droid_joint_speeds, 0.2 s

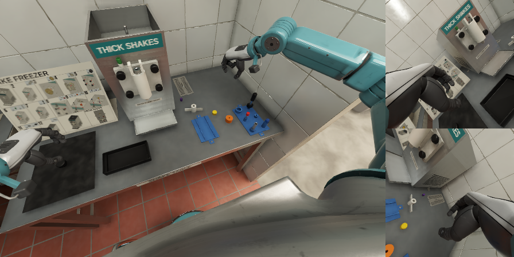R joints 73 66 -64 99 66 -52 5, 580 -359 986, 19 -14 -97, 89 44 11, 22, tips 15 21 124, 16 72 125, 7 44 74. L joints 32 80 -40 140 25 -53 64, 449 277 969, 31 -5 -95, -94 16 -31, 36, tips 16 -21 124, 24 -72 125, 6 -72 125. Torso joints 300. Base. Camera 138 -25 1344, 53 -20 -82, -35 -94 0

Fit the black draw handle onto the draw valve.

[-0.26, 0.22, 0.05, -0.44, 0.33, 0.26, -0.06, 0.77, 0.000, 0.000, 0.000, 0.000, 0.000, 0.000, 0.000, 0.000, 0.000, 0.00, 0.00, 0.00, 0.00, 0.00, -0.01, 0.00, 0.63, 0.000, 0.000, 0.000, 0.000, 0.000, 0.000, 0.000, 0.000, 0.000, 0.000, 0.000, 0.000, 0.00]
